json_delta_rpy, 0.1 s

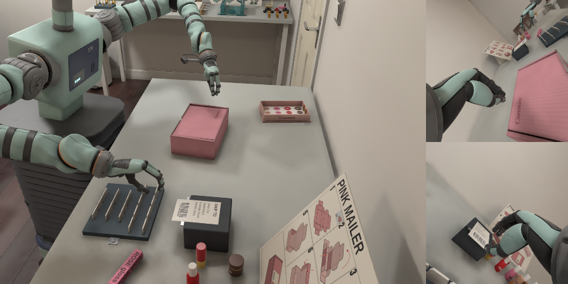R 542 -417 139, 52 9 -85, 84 14 53, 29, tips 13 18 104, 17 60 105, 4 60 105. L 560 92 155, 22 -29 -93, -56 74 -37, 0, tips 12 -34 104, 18 -42 105, 3 -41 105. Base. Camera 848 -1017 726, -21 80 -56, 97 26 1

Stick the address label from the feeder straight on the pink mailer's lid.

{"right": {"position": {"x": 1.6, "y": -0.3, "z": -5.3}, "rotation": {"roll": 0.3, "pitch": -1.0, "yaw": 0.0}, "grip": 0.37}}
